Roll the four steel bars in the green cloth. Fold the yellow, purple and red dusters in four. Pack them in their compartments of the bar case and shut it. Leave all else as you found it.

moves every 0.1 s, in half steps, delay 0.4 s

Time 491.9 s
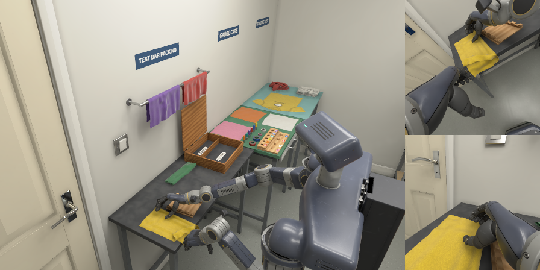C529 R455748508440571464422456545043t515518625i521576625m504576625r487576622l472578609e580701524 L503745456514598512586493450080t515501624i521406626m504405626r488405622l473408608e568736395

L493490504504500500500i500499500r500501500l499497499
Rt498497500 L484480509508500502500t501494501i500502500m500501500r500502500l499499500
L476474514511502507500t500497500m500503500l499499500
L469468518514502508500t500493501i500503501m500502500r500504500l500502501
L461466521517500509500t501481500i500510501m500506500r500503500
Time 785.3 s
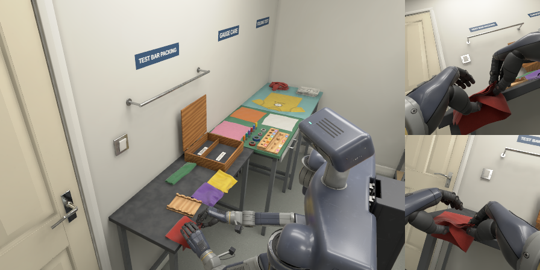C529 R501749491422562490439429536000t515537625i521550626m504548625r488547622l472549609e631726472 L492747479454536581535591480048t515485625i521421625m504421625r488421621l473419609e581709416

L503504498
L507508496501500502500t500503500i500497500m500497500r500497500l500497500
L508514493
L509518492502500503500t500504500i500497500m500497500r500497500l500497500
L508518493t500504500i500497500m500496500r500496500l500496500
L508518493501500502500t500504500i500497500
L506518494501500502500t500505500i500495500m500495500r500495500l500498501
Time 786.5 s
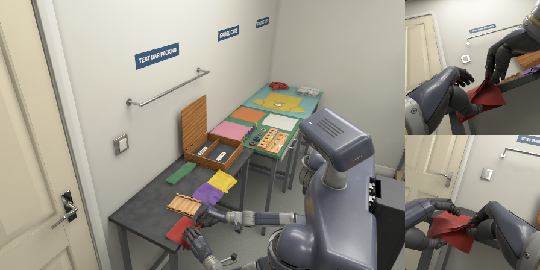C529 R501749491422562490439429536000t515537625i521550626m504548625r488547622l472549609e631726472 L495753478453533581533593481063t515492625i521414625m504414625r488414621l473412609e579711415

L493516504503500505500t500506500i500494500m500494500r500494500l499494498
L491514505502500503500
L487512505502500503500t500506500i500494500m500495500r500495500l499495498
L483510507502502503500i500496500m500495500r500496500
L480504509t500505499i500496500m500494500r500494500l500496498
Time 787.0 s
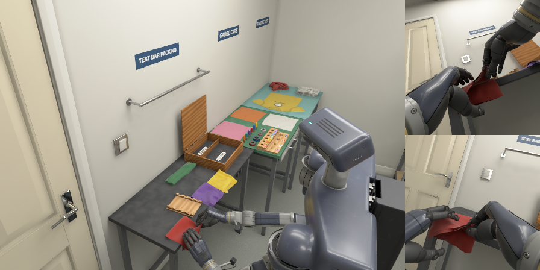C529 R501749491422562490439429536000t515537625i521550626m504548625r488547622l472549609e631726472 L494759478451530582529594483077t515499625i521407625m504407625r488406622l473406607e572714413

L477500511t500504499i500496500m500495500r500495500l500497498
L476496514t500505499i500496499m500496500r500495500l500496498
L474494515m500497500
L476494514t501503499i500497499m500497500r500497500l500496498
L477494511
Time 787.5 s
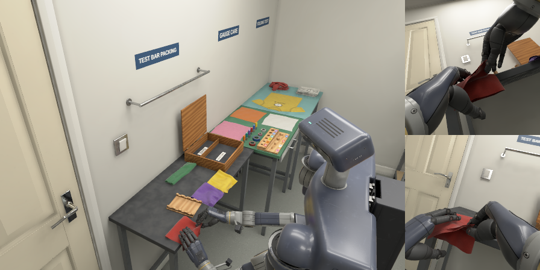C529 R501749491422562490439429536000t515537625i521550626m504548625r488547622l472549609e631726472 L489762481451527583527595485093t515507624i521399625m504399625r487398622l472399604e562715412

L482494508
L487492505
L492488502
L498484501
L502488499
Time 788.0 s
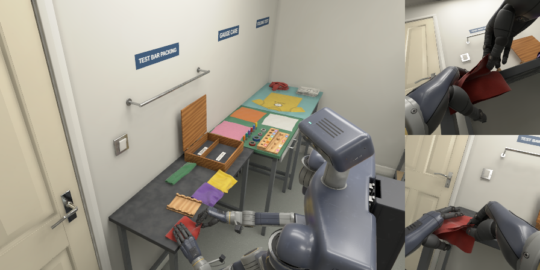C529 R501749491422562490439429536000t515537625i521550626m504548625r488547622l472549609e631726472 L483760485451527583527595485096t515512623i521394624m504394626r487393622l472396602e553715413

hold
hold
hold
hold
hold
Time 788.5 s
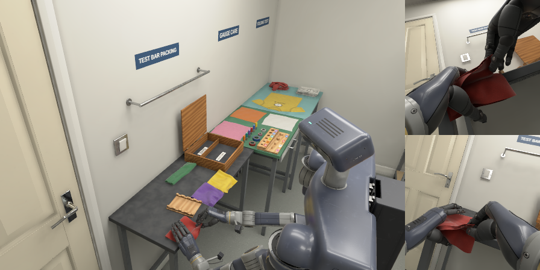C529 R501749491422562490439429536000t515537625i521550626m504548625r488547622l472549609e631726472 L481758486451527583527595484096t515512623i521394624m504394625r487393622l472396602e554713414

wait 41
L509496492t500494502i500507502m500505500r500505500l500503502
L518492487501498502500t500491502i500509502
L520490486r500505500l500504502
L518490487t500494500i500504500m500505500r500505500l500504502
L518492487t499496500i500503500r500505500
L516494488t499497500i500503500m500505500r500505500l500504502
L517494490t500497500i500503500m500505500r500505500l500505502
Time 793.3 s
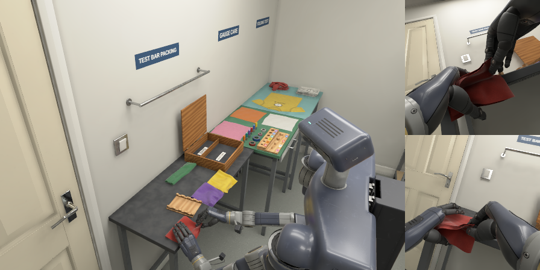C529 R501749491422562490439429536000t515537625i521550626m504548625r488547622l472549609e631726472 L483757485450527582526595485091t516506625i521401626m504398625r487398622l472398604e557714414

L517492490t500496500i500503500m500505500r500505500l500503502
L516490491i500503500m500505500r500505500
L513488490t500496500i500503500m500505500r500505500l500506502
L511488491t500496500i500503500m500505500r500505500l500505502
L511488491i500503500m500505500r500505500l500505501
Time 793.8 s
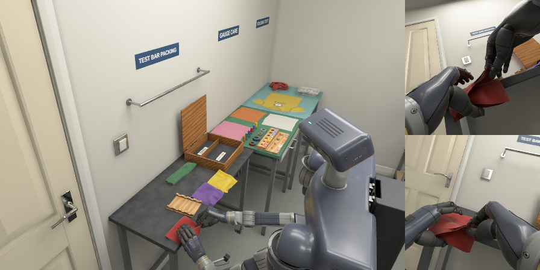C529 R501749491422562490439429536000t515537625i521550626m504548625r488547622l472549609e631726472 L488756482450527582526595485078t515500625i521407626m504405625r488405622l472405607e565713414

L512486493t500497500i500503500m500505500r500504500
L510484494t500497500i500503500m500505500r500505500l500503500
L508484493t500496500i500503500m500504500r500504500l500502500
L506484494t500496500i500507500m500505500r500505500l500504500
L505484497t500496500i500503500m500504500
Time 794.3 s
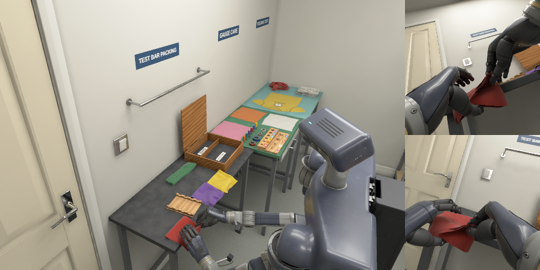C529 R501749491422562490439429536000t515537625i521550626m504548625r488547622l472549609e631726472 L491752480450527582526595485066t515494625i521412626m504414625r488414622l473413610e572713415

L503484498t500496500i500504500m500505500r500505500l499503500
L502484496t500496500i500504500m500504500l499503500
L502486496t500496500
Lt500496500i500504500
L501500497m500502500r500506500l500506500
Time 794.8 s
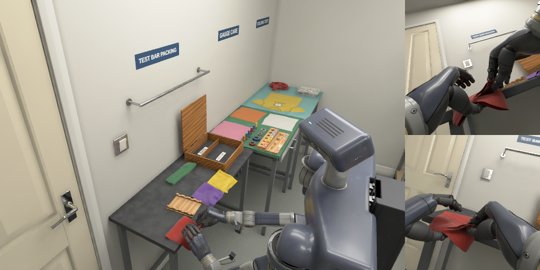C529 R501749491422562490439429536000t515537625i521550626m504548625r488547622l472549609e631726472 L493749479450527582527595485055t515489625i521418626m504420626r488420622l473418610e576711415

Lt501491499i500506499m500504499l500507500
Lt500499500i500501500m500499500r500499500l500499500
Lm500498500
Li500498500
hold
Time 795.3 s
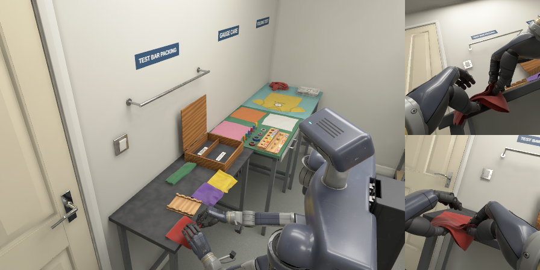C529 R501749491422562490439429536000t515537625i521550626m504548625r488547622l472549609e631726472 L493747479450527582526595485044t515483625i521423626m504425625r488426622l472424610e578711415

hold
Lt500497500i500503500m500504500r500503500l500503500
L501498497499502498500t500494499m500501500r500506500l500506500
L501500497t500496500i500503500m500503500r500503500l500502500
L503504498t500497500m500501500r500505500l500505500
L503504498t500492498i500504499m500503499r500504500l500504500
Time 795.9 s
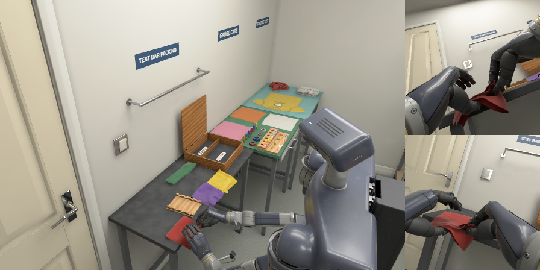C529 R501749491422562490439429536000t515537625i521550626m504548625r488547622l472549609e631726472 L493747479450527582526595485044t515483625i521424625m504424625r488423622l472421610e578711415

L502504496t500496500i500505500m500505500r500505500
L502504496t500497500r500504500l500504500
L502504496t500499501i500503500m500504500r500505500l500505500
L501504497t500497500i500505500m500505500l500505500
L501504497t500497500i500505500m500505500r500505500l500506500
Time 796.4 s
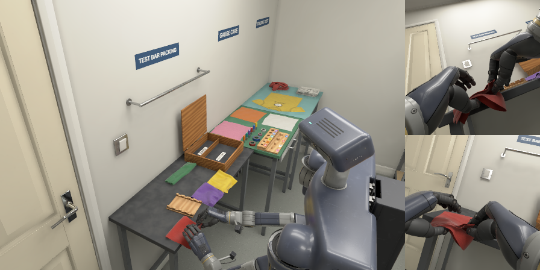C529 R501749491422562490439429536000t515537625i521550626m504548625r488547622l472549609e631726472 L494748479451528583527595484029t515473623i521430625m504429625r488432622l472429610e578711415

L502504496t500496500i500504500m500504500
L502504496t500496500i500505500m500505500r500505500l500505500
L503504498t500496500i500505500m500505500r500503500
L503504498t500496500i500505500m500505500r500505500l500506500
L502504496t500496500i500505500m500505500r500505500l500506500
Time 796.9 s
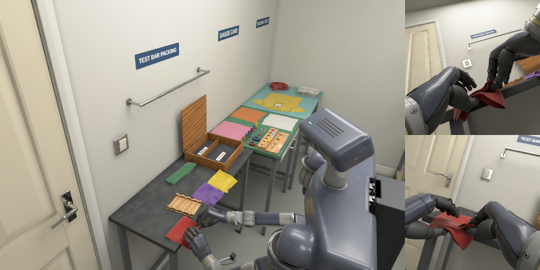C529 R501749491422562490439429536000t515537625i521550626m504548625r488547622l472549609e631726472 L494749478451528583527595484020t515471624i521436625m504436625r488438622l472436610e577711414

L502504496t500496500i500505500m500505500r500505500l500506499
L503504498t500496500i500505500m500505500r500506500l500506499
Lt499496500i500505500m500505500r500506500l500506500
L501500497t499496500i500506500m500505500r500506500
Lt500495500i500506499m500505500
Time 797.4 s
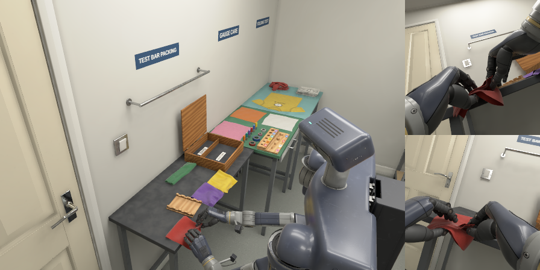C529 R501749491422562490439429536000t515537625i521550626m504548625r488547622l472549609e631726472 L494751478451528583527595484007t516465624i521443626m504443625r488445622l472444610e577712414

L501500497t500493499i500506498m500506499
Lt500493498m500502499
Lt501484495i499509496m501505497
Lt502477492i498513495m501507496
Lt502475490i498515494m501508496
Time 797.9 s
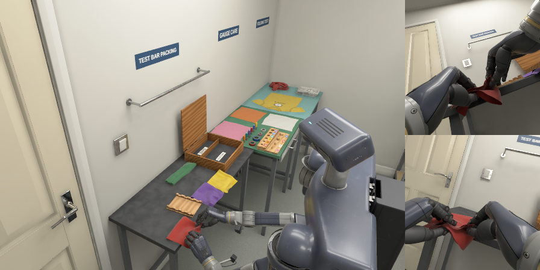C529 R501749491422562490439429536000t515537625i521550626m504548625r488547622l472549609e631726472 L494752478451528583527595484000t515464626i521449626m504449626r488453622l472451609e576712414

hold
Lm501509496
hold
hold
hold
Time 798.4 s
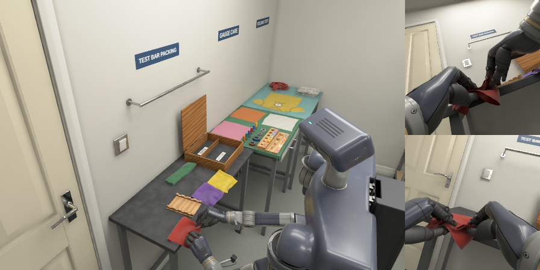C529 R501749491422562490439429536000t515537625i521550626m504548625r488547622l472549609e631726472 L494752478451528583527595484000t516463625i524449626m504448627r488453622l472451609e576712414

Rt502522492i499487495m500496498r500501500l500501500
Rt501513496i500495498m500501499r500505500l499505500
Rt501503498i500504499m500507499r500506499l501506500
Rt500499499i500509501m500509500r500507499l500508500
Ri500510500m500509500r500507500l499506500
Ri500505499m500504501l500505500
Rt500499500i500500499
hold
R501498497t500497500i500501500m500502500r500503500l500503500
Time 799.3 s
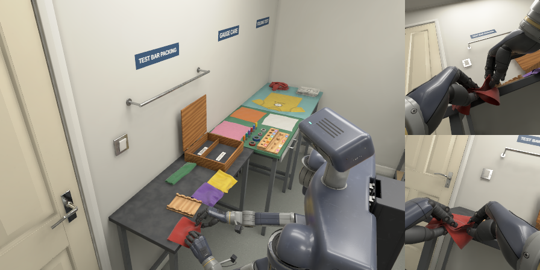C529 R501749491422562490439429536001t515538624i521554626m504554624r488553621l472555609e631726472 L494752478451528583527595484000t516463625i526450626m504448627r488453622l472451609e576712414

R499496498l500503500
R497494499t500495500i500505500m500505500r500506500l500505500
R496494500r500504500
R497494502t500494500i500506500m500506500r500506500l500506500e493502492
R497494499e494504490
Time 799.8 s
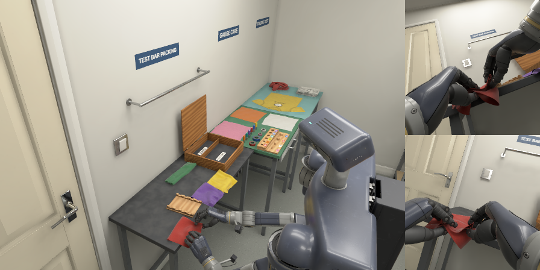C529 R501749491422562490439429536009t515535624i521559625m504559625r488559622l472561609e631726472 L494752478451528583527595484000t516463625i526451625m504448627r488453622l472451609e576712414

R497492499e495502496
R496492500e497502502
R500496500e499500498
R508498493e506500494
R515498489e512498488
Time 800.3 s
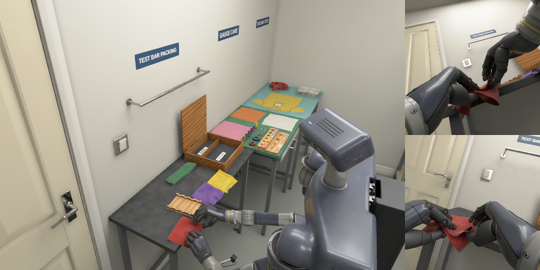C529 R499747492422562490439429536023t514528624i521566625m504566625r488567622l472569609e630727472 L494752478451528583527595484000t516463625i526451625m504448627r488453622l472451609e576712414

R519498489e516498488 Li493512495
R522498487e519496484
R525500483e522494482 Lt502475490i495513494
R527500482 Li499515494
R528502481
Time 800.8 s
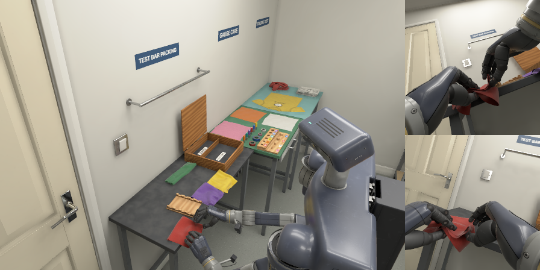C529 R501747491422562490439429536024t514527624i521567625m504566625r488567622l472569609e631727471 L494752478451528583527595484000t516463625i526450626m504448627r488453622l472451609e576712414

R523502484501500502500t501499500i500501500m500501500r500501500l500501500
R513502490502500503500e505500474
R504502495502500503500t500496500i500503500m500503500r500503500l500503500e496504474
R503502498505500504500t500497500m500503500
R503504498506500506500t500495500i500505500m500505500r500505500l500505500
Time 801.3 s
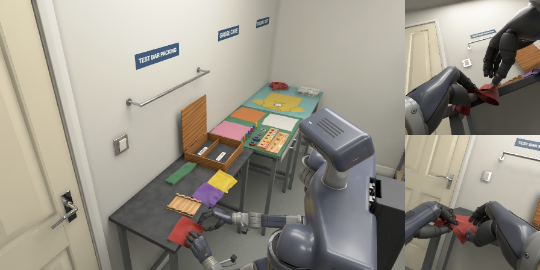C529 R508747487422562490439429536024t514527624i521567625m504566625r488567622l472569609e637725466 L494752478451528583527595484000t514463625i521450626m504448627r488453622l472451609e576712414

R503504498505500509500
R503504498505500509500t500494500i500505500m500505500r500505500l500505500
R503504498505500509500t500496500
R502504496505500509500t500494500i500505500m500505500r500505500l500505500
R502506496505500509500m500504500e489502481
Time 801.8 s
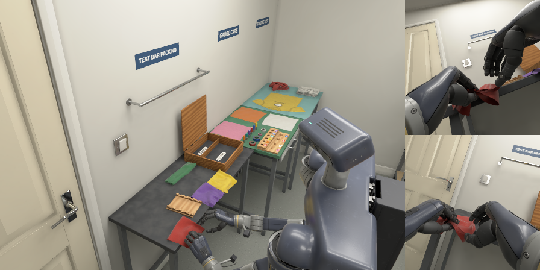C529 R509748487419559493443425533033t515523624i521571625m504571625r488572622l472574609e637725460 L494752478451528583527595484000t514463625i522450626m504448627r488453622l472451609e576712414

R503506498505500509500t500494500i500505500m500506500r500506500l501505500e487502482
R503506498505500509500t500496500i500504500r500504500l500504500e487502487
R502508496505500509500t500495500i500506500m500505500r500505500l500505500e488504491
R501508497505500509500i500504500l500503500e486504492
R501508497506500510500t500495500i500505500m500505500r500505500l501504500e484504493
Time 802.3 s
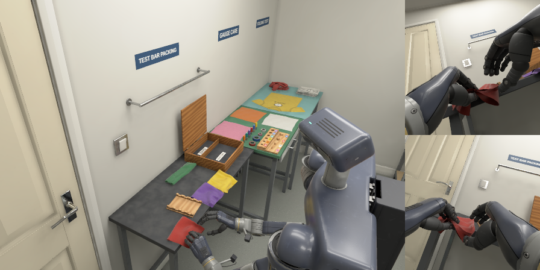C529 R510749487415552496449419530047t515516624i521578625m504578625r488578622l472580609e635726455 L494752478451528583527595484000t514463625i522450626m504448627r488453622l472451609e576712414

R501510497507500512500r500504500e481504495
R501512497507500512500t500494500i500505500m500506500r500506500l501503500e480506498
R499514498508500509500
R499514498506500510500t500495500i500505500m500505500r500505500l499505499
R499512498506500510500
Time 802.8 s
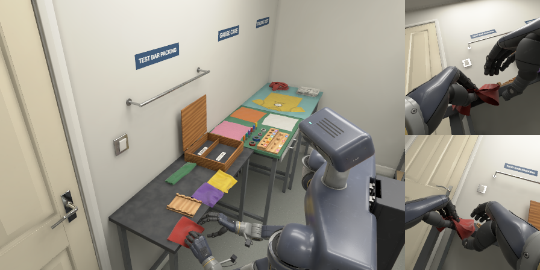C529 R510751486410544498457413525061t515509624i521585625m504585625r487586622l473588609e632727452 L494752478451528583527595484000t514463625i522450626m504448627r488453622l472451609e576712414

R501510497505500509500t500496500i500504500m500503500r500503500l499504498
R501508497503498505500i500502500
R501504497502498503500
R501502497501500502500
hold
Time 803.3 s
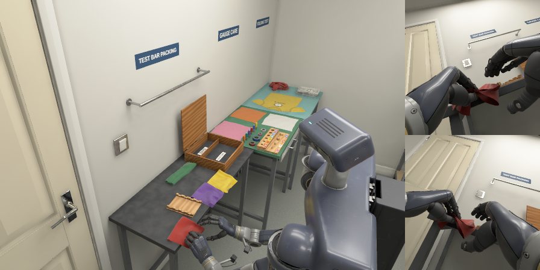C529 R509755486406535501466408520074t515502624i521592625m504592625r487592622l473591608e627728453 L494752478451528583527595484000t514463625i522450626m504448627r488453622l472451609e576712414

hold
hold
R492498502502498503500t500498500i500502500m500502500r500502500l500506498
R481500507503494505500t500497500i500503500m500503500r500503500
R472502507500492504500r500503500
R466504509498492504500l499503499
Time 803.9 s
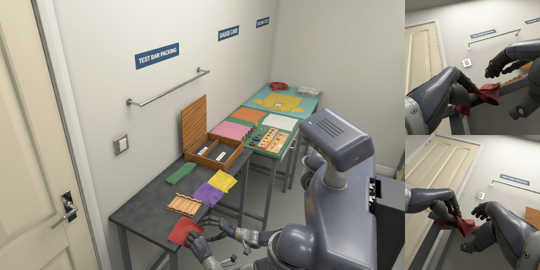C529 R509756486406533501468407519078t515500624i521593625m504593625r487594622l473591608e625728453 L494752478451528583527595484000t514463625i522450626m504448627r488453622l472451609e576712414

R463502508497492502500
R463498508498492501500
R466496506498494501500
R471496506498496501500t501501500
R479492503
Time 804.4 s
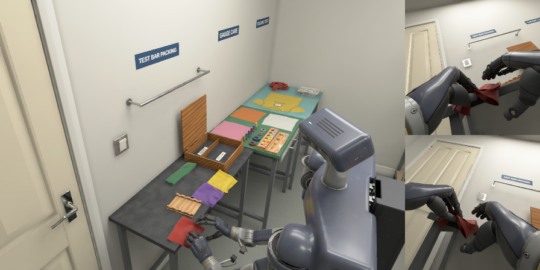C529 R503756488405529496470406517084t514497624i521596625m504596625r487597622l473596607e617730457 L494752478451528583527595484000t514463625i522450626m504448627r488453622l472451609e576712414

R487488501i500499500r500498500l500498501
R495484499t500506501i500496501m500498500r500493500l500495502
R502482499t500504500i500496500m500497500r500497500l500497501
R506484499502500499500t500504500i500498500m500499500r500496500l500497501
R507484500502502499500t500509500i500496500m500498500r500497500l500498501
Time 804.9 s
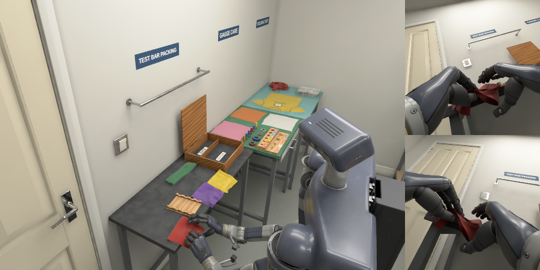C529 R494756490405528491471406517083t515498624i521596625m504596625r487597622l472597606e608730461 L494752478451528583527595484000t514463625i522450626m504448627r488453622l472451609e576712414

R507484500502504499500t499500500i500501500m500499500
R509486499502506499500t500505500i500497500m500497500r500496500l501497501
R510486501t500501500m500497500
R511486503503504501500t500503500i500496500m500495500r500495500l500495500
R511486503503504501500t500503500i500496500m500495500
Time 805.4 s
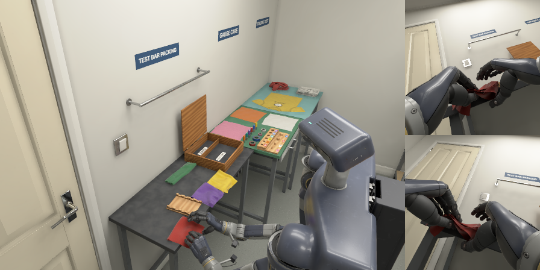C529 R494752490405529492470406517074t515504625i521592626m504594625r487591622l472592608e611730460 L494752478451528583527595484000t514463625i522450626m504448627r488453622l472451609e576712414

R510488501500504500500t500503500i500496500m500495500r500495500l500495500
R513490502500504500500t500503500i500496500m500495500
R513490502502504499500t500504500i500496500m500495500r500495500l500495500
R510492501502506499500i500496500m500495500r500496500
R506496499t500504500i500495500m500495500r500495500l500495500
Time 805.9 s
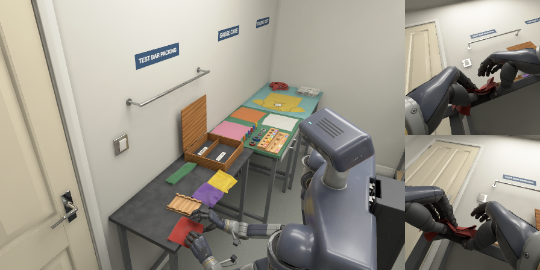C529 R497748491405530496470406516064t515508625i521587626m504588625r487585622l472586609e615730458 L494752478451528583527595484000t514463625i522450626m504448627r488453622l472451609e576712414

R505498497502502499500t500504500i500495500m500495500r500496500
R506500499t500504500i500495500m500495500
R506502499t500504500i500496500m500496500
R503504498t500504499m500498499r500496500l500496500
Rt500511498i500494499m500497499r500495500l500495500
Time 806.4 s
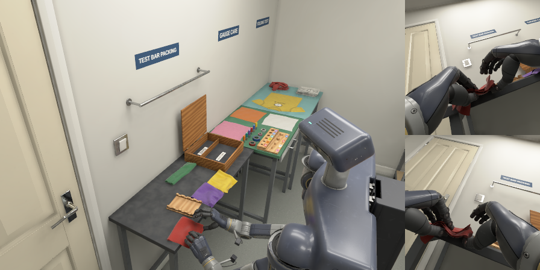C529 R499746492405530500470406517052t515513625i521581626m504580626r488578622l472579609e618730456 L494752478451528583527595484000t514463625i522450626m504448627r488453622l472451609e576712414

Rt500501500i500499500m500499500r500501500l500501500
Ri500501500m500500501
hold
hold
hold
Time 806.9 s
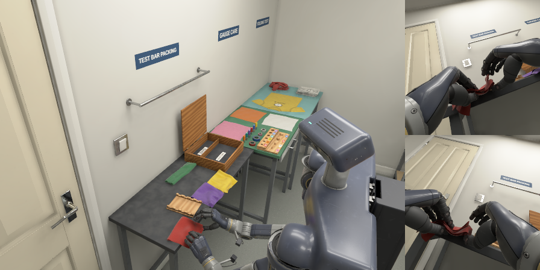C529 R500747492405531501470406517038t515521624i521574625m504575625r488572622l473574609e619730456 L494752478451528583527595484000t514463625i522450626m504448627r488453622l472451609e576712414

R502502496501500502500t500502500i500497500m500497500r500497500l500497500
R502504496499502503500t500505499m500498499r500493500l500493500
R501506495t500504500i500497500m500496500r500496500l500497500
R500506493500500500500m500499500r500495500l500495500
R500506493t500508499i500496499m500497499r500496500
R499504494t500504500i500495500m500495500r500495500l500495500
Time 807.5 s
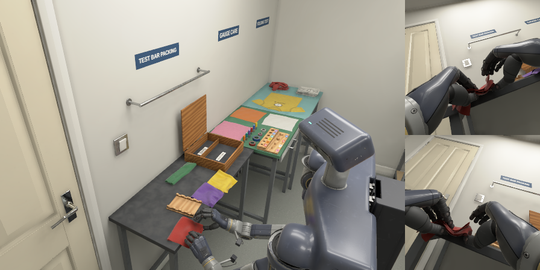C529 R500747492405530501470406517040t515520624i521574625m504574626r488575622l472577609e619730456 L494752478451528583527595484000t514463625i522450626m504448627r488453622l472451609e576712414

R500502496t500503500
R501502495t500502501i500497501m500496501r500496500l500495500
Rt500503500i500495500m500495500
R502502496t500504500i500494500m500494500r500495500l500495500
R503502498t500504500i500494500m500495500
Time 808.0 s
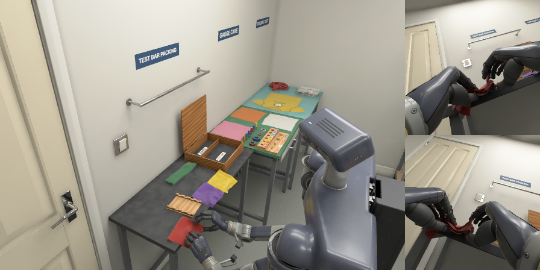C529 R500749491405530501471406517026t515528624i521569625m504569625r488567622l472569609e618730456 L494752478451528583527595484000t514463625i522450626m504448627r488453622l472451609e576712414

R503502498t500504500i500494500m500494500r500495500l500496500
R503504498t500504500
R502504496t500505500i500493500m500494500r500494500l500495500
R502504496t500505500i500493500m500494500r500494500l500495500
R501504497t500505500i500493500m500494500r500494500l500494500
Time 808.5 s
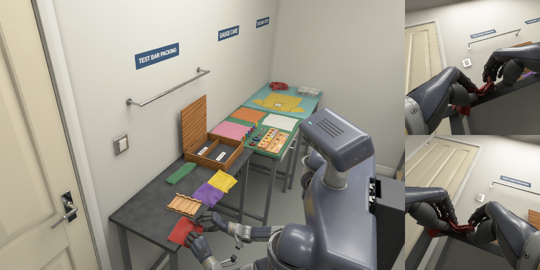C529 R500750490405530501471406517015t515531624i521561626m504561626r488560622l472562609e619730456 L494752478451528583527595484000t514463625i522450626m504448627r488453622l472451609e576712414

R502502499t500506499i500492498m500494499r500494499l501494500
Rt500508499i500492498m500493499r500494499l501494500
Rt501509498i499494498m500497499
R501500497t502517494i499491496m501495497r500498500
Rt503525491i498486494m501493496l500499500
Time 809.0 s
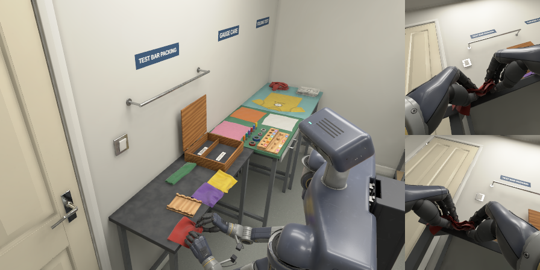C529 R501751490405530501471406517004t515535625i521554627m504553626r487552622l472555609e618730456 L494752478451528583527595484000t514463625i522450626m504448627r488453622l472451609e576712414

Rt503525490i498485494m501492496
hold
hold
hold
hold
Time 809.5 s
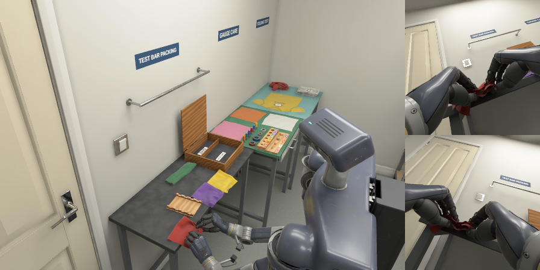C529 R501752490405530501471406517000t514536625i522551626m504551626r487547621l473549609e618730456 L494752478451528583527595484000t514463625i522450626m504448627r488453622l472451609e576712414

Lt503477491i498512495m500507496r500499500l500499500
L500500500t502485495i499506497m500503497r500497500l500497500
L500498500t501499499i500492501m500493499r500490500l499490500
L499494498501500502500t501497499i500496500m500497499r500493500l500494500
L499494498t502506499i500488500m500489499r500488500l500490500
L499494498t501501499i500491499m500498500r500497500l500497500
L497496499t501509499i500484498m500492500r500491500l500491500
L496498500t500502500i500495499m500499500r500498500l500496500
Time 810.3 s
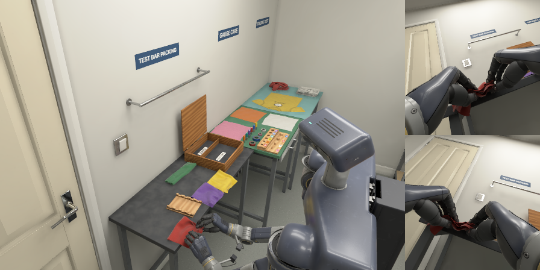C529 R501752490405530501471406517000t514536625i520551626m504551626r487547621l472549609e618730456 L494752478451528583527595484001t514463625i521449626m504445626r488447622l472445609e576712414

L493500500t500509500i500492500m500491500r500491500l500492500
L491502496t500505501i500498501m500495500r500495500
L490502494t500508500i500494501m500492500r500491500l500491500
L489502493t500503500i500498500m500497500r500496500l500496500
L489502490t500505500i500495500m500495500r500495500l500495500
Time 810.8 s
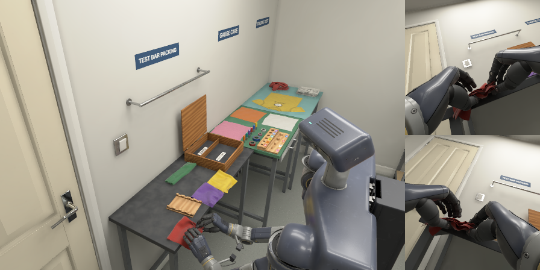C529 R501752490405530501471406517000t514536625i520551626m504551626r487547621l472549609e618730456 L493751478451527583526595485018t515469624i521434625m504437625r487437622l472435610e576712414

L490502487i500497500
L489498485
L490496483
L493494483
L493494483t500499500i500501500m500501500r500501500
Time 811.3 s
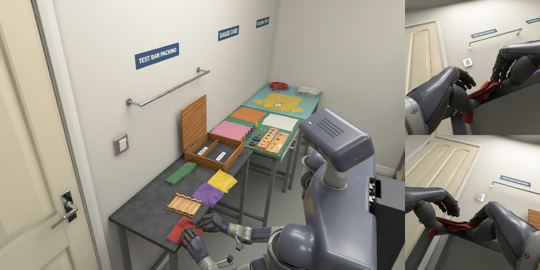C529 R501752490405530501471406517000t514536625i520551626m504551626r487547621l472549609e618730456 L490752477451527583526595485033t515477624i521429625m504429625r487428622l472427610e573713414

L495492484
L497490483t500498500r500503500l500503500
L498490485t500494499i500503499m500501499r500506500l500506500
L499492487t500497500i500503500m500503500r500503500l500502500
L502494487t500495499i500503500m500502500r500504500l500504500
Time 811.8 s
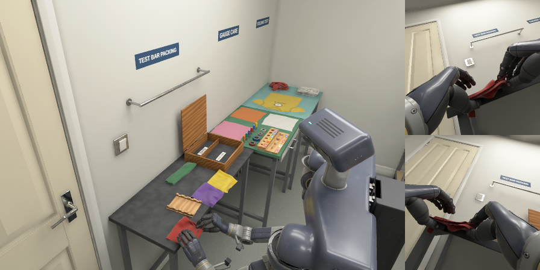C529 R501752490405530501471406517000t514536625i520551626m504551626r487547621l472549609e618730456 L488751473451527583526595485037t515479625i521427626m504427625r487426622l472425610e572714413

L503494489t500499500m500502500r500500499l500500499
L502494492t500497500i500502500r500504500l500504500
L501496495t500491498i500504499m500502499r500503500l500503500
Lt500501500i501500500m500502500r500498500l500499500
L503500498i500499500r500497500
